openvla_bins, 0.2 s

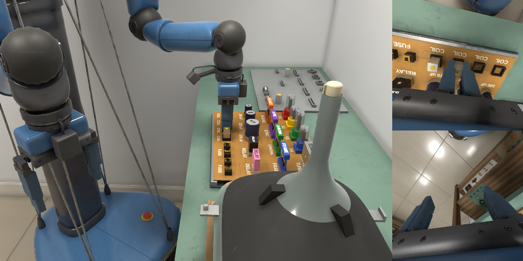R -215 92 561, 2 86 51, 66 -39 64, 94. L 81 -22 882, 2 86 50, 5 -50 86, 15. Base. Camera 1221, -2 -86 -51

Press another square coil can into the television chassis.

128 128 128 128 128 128 255 128 128 128 128 128 128 70 128 128 128
